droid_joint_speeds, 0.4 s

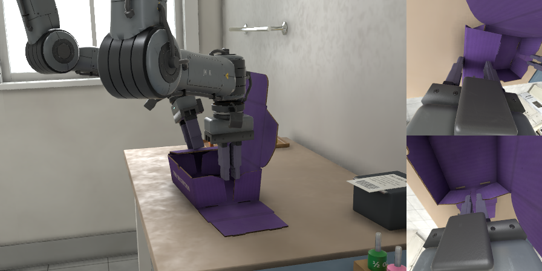R joints -12 7 -21 100 -22 -86 -22, 319 -119 877, 1 -1 -100, 92 -40 1, 13. L joints 5 -3 6 79 -76 -71 45, 407 99 888, 1 -38 -92, -43 -84 34, 50. Torso joints 631. Base. Camera -390 -854 1182, 64 74 -21, 75 -66 -3

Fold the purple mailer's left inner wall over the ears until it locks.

[0.01, -0.01, 0.01, -0.02, 0.00, 0.02, -0.01, 0.97, -0.05, -0.03, -0.17, 0.04, 0.18, -0.09, 0.03, 0.47, 0.000, 0.000, 0.000, 0.000]
